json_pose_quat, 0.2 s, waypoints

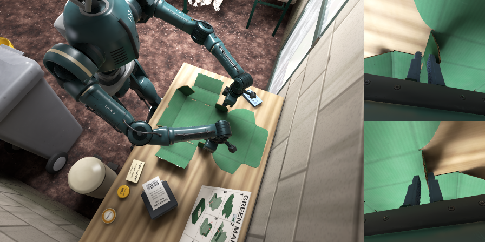R 556 -131 869, -18 1 -98, 2 -100 -1, 16. L 555 115 868, -19 0 -98, 2 -100 0, 14. Base. Camera 586 -478 1783, -19 40 -90, 91 42 0
{"right": {"position": [0.556, -0.131, 0.869], "rotation": [0.006, -0.996, -0.009, 0.088], "gripper": 0.016}, "left": {"position": [0.555, 0.115, 0.868], "rotation": [0.001, 0.995, 0.009, -0.096], "gripper": 0.014}, "base": [0.000, 0.000, 0.000]}

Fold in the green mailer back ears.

{"right": {"position": [0.556, -0.130, 0.868], "rotation": [0.008, -0.996, -0.009, 0.090], "gripper": 0.008}, "left": {"rotation": [0.002, 0.995, 0.009, -0.096], "gripper": 0.006}}
